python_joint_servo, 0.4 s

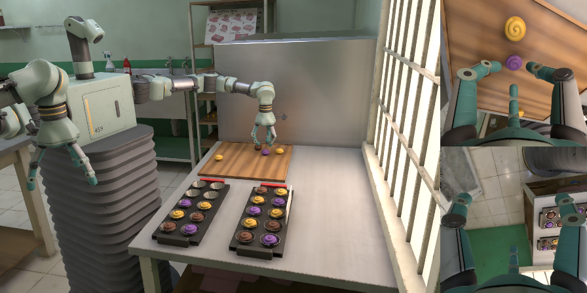R joints 114 69 -87 129 -114 131 127, 331 -320 279, 0 0 -100, 37 93 0, 142, tips 0 -82 147, 71 41 147, -71 41 147. L joints 76 76 -83 74 -122 99 -55, 432 604 74, 0 0 -100, 93 -38 0, 50, tips 0 33 146, 29 -16 147, -29 -16 146. Torso joints 338. Base. Camera 1075 -744 623, -52 78 -35, 84 54 -5
right.servo_j([1.986, 1.206, -1.511, 2.259, -1.995, 2.287, 2.222])
right.gripper.move(0.142)
right.move_thumb(0.000, -0.082, 0.147)
right.move_index(0.071, 0.041, 0.147)
right.move_middle(-0.071, 0.041, 0.147)
left.servo_j([1.327, 1.327, -1.446, 1.293, -2.128, 1.736, -0.959])
left.gripper.move(0.050)
left.move_thumb(0.000, 0.033, 0.146)
left.move_index(0.029, -0.016, 0.147)
left.move_middle(-0.029, -0.016, 0.146)
torso.move(0.338)
base.move(0.000, 0.000, 0.000)

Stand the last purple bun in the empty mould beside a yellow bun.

left.servo_j([1.268, 1.315, -1.443, 1.278, -2.095, 1.662, -0.931])
left.move_index(0.029, -0.017, 0.147)
